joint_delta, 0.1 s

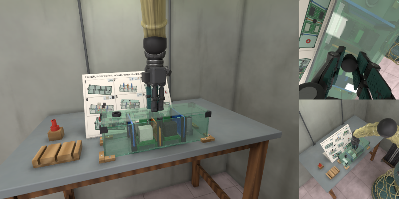R joints 142 -11 -37 129 57 -38 59, 528 -425 153, 2 3 -100, -71 71 1, 27. Torso joints 623. Base. Camera 337 138 341, 34 -90 -27, -94 -34 -3

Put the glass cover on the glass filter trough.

R495508505501507511493473 B500500500
